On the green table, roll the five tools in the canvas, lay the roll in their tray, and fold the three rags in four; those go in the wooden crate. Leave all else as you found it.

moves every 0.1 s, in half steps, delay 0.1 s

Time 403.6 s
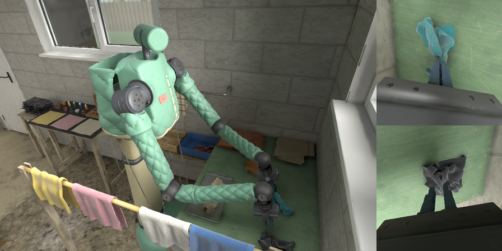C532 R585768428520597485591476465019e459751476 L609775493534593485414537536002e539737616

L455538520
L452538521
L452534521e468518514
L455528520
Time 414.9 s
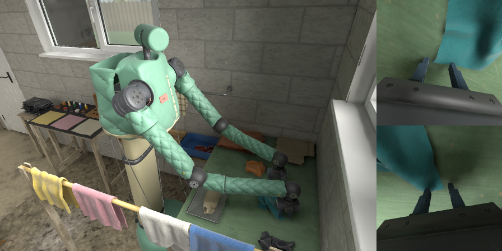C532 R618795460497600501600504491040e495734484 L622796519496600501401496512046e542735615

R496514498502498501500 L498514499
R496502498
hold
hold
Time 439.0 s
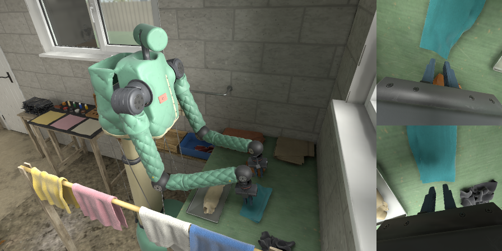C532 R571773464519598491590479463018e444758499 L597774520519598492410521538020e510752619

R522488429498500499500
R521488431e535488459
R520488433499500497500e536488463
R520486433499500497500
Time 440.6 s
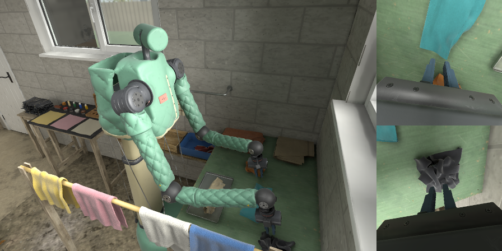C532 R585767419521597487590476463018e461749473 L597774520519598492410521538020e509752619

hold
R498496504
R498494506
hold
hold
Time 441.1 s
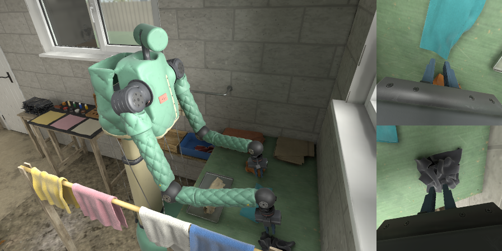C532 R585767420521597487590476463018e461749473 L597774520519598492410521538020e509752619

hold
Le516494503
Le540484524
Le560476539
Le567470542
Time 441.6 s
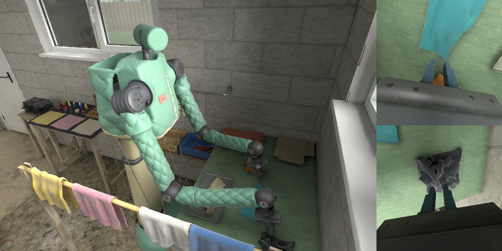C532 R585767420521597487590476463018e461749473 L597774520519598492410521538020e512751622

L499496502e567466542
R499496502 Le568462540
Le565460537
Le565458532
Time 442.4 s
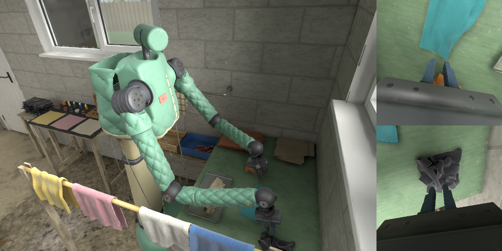C532 R585767420521597487590476464018e461749473 L597774520520598493410521538020e538736640

Le560448517
Le557448514
Le556446511
Le557446509
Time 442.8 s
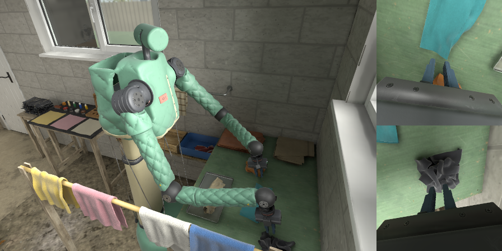C532 R585767420521597487590476464018e461749473 L598774520520598492410521538020e552723646

Le556444507
L498498499499500502526e554446501
L491498485499492502500e536466483
L482498466498478504500e512500457
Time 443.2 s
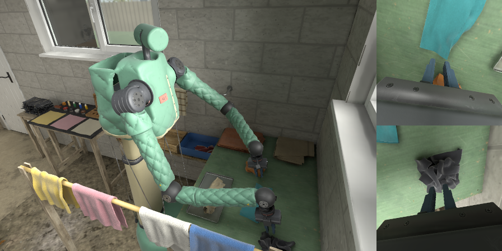C532 R585767420521597487590476464018e461749473 L598774520519598492409521537037e562713647

L474498450497470507500
L475498446495466507500
L476500444496464505500
L475504448498466506500
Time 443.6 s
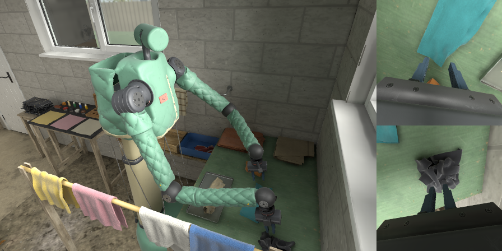C532 R585767420521597487590476464018e461749473 L593774510517598494403517516046e559718636

L476504448497466507500
L477504451497466507500
L477504451498466506500
L476504448498466506500
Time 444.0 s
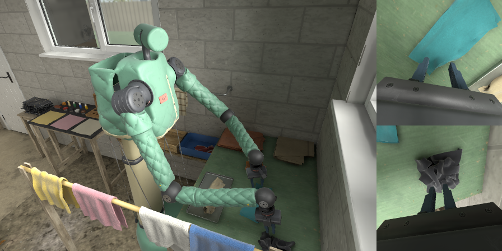C532 R585767420521597487590476464018e461749473 L589775501513599495401513494046e556723627

L476506448496466505500
L477506451496466505500
L477508453498466506500
L476508450500464504500
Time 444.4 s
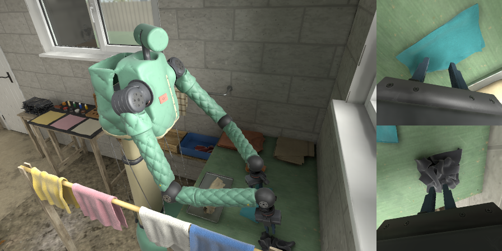C532 R585767420521597487590476463018e461749473 L585777490510599496405509470046e551728615

L478512449501464503500
L476514444501464503500
L476518444501464503500
L475518446501464503500
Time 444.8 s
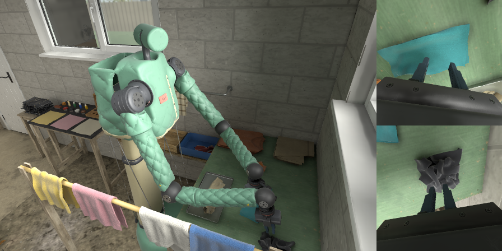C532 R585767420521597487590476463018e461749473 L580781477507600499418506444046e543733598

L477520453502464501500
L479522458502464501500e474502434
L484522467501464503500e477500442
L489520476501464503500
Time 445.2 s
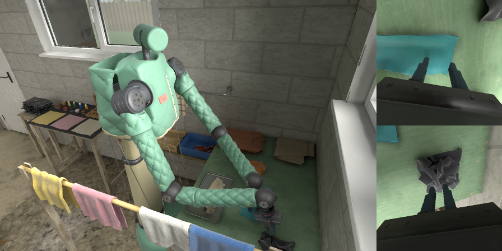C532 R585767420521597487590476463018e461749473 L575786467506600503435506424046e536734586

L491522485501472503500
L492520492
L497520497502498501500
L498520499
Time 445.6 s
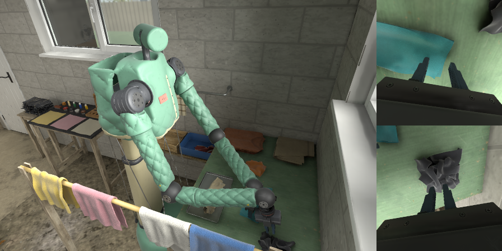C532 R585767420521597487590476463018e461749473 L574791463503600505448506415046e533735581

L498520499
L498520499500500500500
L496520498502500501500
L497520501
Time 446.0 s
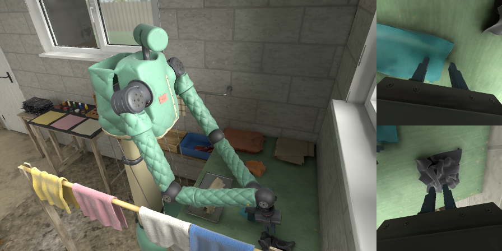C532 R585767420521597487590476463018e461749473 L574796463503600506448506415046e532735580

L497516501
hold
hold
hold
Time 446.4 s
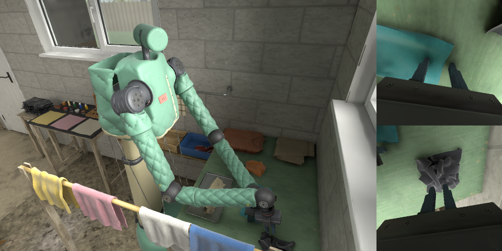C532 R585767420521597487590476463018e461749473 L573798463503600506448507415046e531735579

L499502502500500500497
hold
L498502504503500499497
L498502504503500499497
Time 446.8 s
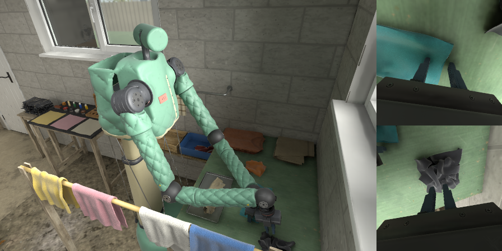C532 R585767420521597487590476463018e461749473 L573798462502600506447506415042e531736579

L500502504500500500497
L500502504500500500497
L500502504501500498497
L500502504501500498497
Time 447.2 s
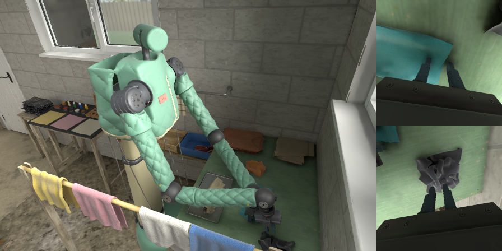C532 R585767420521597487590476463018e461749473 L573798462502600506447506415037e531736579

L499502506502500501497
L501502507502500501497
L499502506503500499497
L501502507501498498497
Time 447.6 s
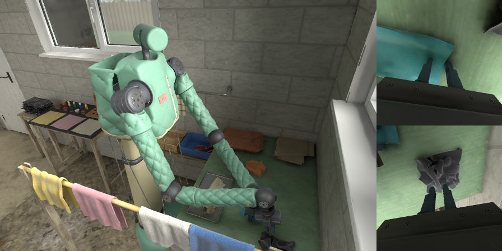C532 R585767420521597487590476463018e461749473 L573798462502600506447506415030e531735579

L499502506500498500497
L501502507500500500497
L500502504503500499497
hold
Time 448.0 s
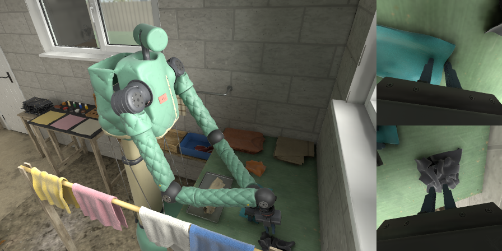C532 R585767420521597487590476463018e461749473 L573798462502600506447506415025e531736579

L500502504500500500497
L500502504
L500502504500500500497
hold
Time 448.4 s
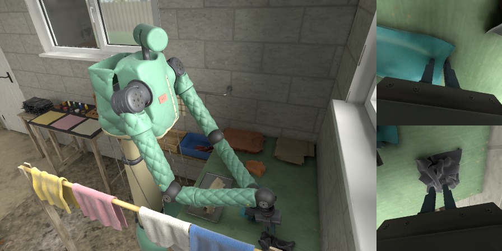C532 R585767420521597487590476463018e461749473 L573798462502600506448506415021e531736579

L498502504500500500497
hold
L498502504500500500497
hold
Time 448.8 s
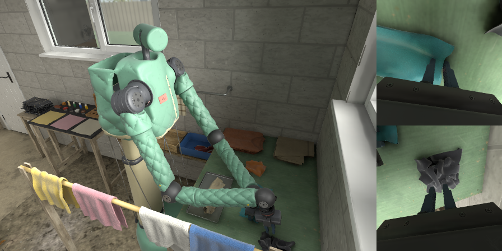C532 R585767420521597487590476463018e461749473 L573798462503600506448507415018e531736579

L498502504500500500497
hold
L499502506500500500497
hold
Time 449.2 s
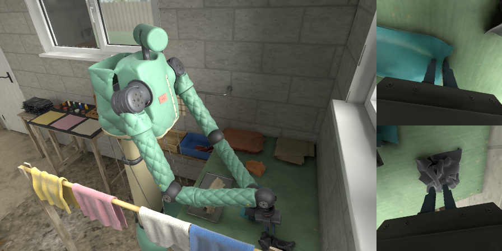C532 R585767420521597487590476463018e461749473 L573798462503600506448507415016e531735579

L498502506500500500497
L498502504
L498502504500500500497
hold
L498504504500500500497
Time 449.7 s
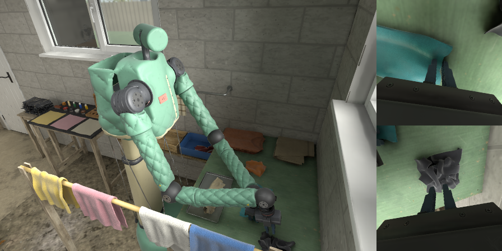C532 R585767420521597487590476463018e461749473 L573798462503600506448507415012e531736579

hold
L498502506500500500497
hold
L498504506499500502497
L498504504499500502506
hold
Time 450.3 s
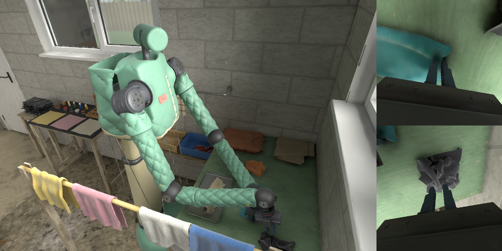C532 R585767420521597487590476463018e461749473 L573798462503600506448507415010e531735579

L498502506500500500505
L499492506
L499482506
L501474507500500500505
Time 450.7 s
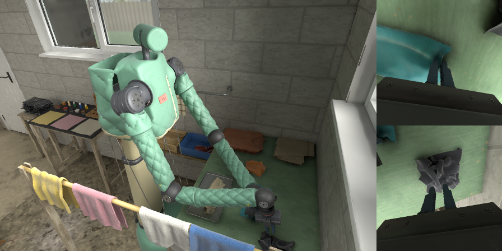C532 R585767420521597487590476463018e461749473 L574796463503600506448507415005e532736580

L501470507500500500505
L503468508500500500505
L501468507500500500505
L502468510
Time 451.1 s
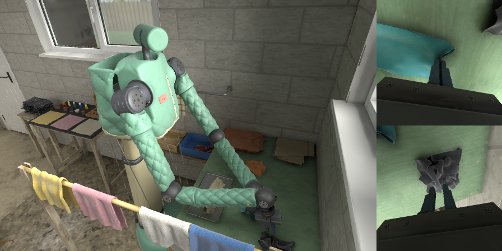C532 R585767420521597487590476463018e461749473 L574791464503600506448507415003e533735581

L505468509e518490499
L506468511498500499500e518490503
L509468515496500498500
L509466519494500499500
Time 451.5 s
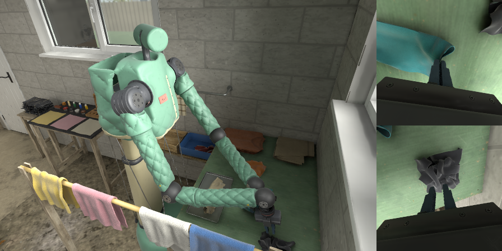C532 R585767420521597487590476463018e461749473 L576785466503600505448506415003e535735584

L510466522494500499500
L512466523494500498500
L515470526494500498500
L514472528494500499500
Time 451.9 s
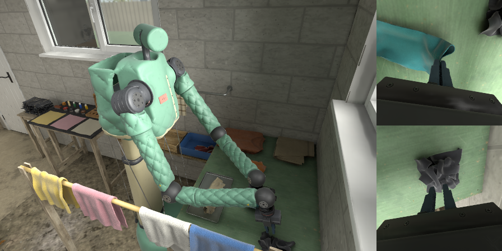C532 R585767420521597487590476463018e461749473 L578779469504600501448503415003e536735588

L514476528494500499500
L516480529492500499500
L515484530488500502500
L515484530488500503500
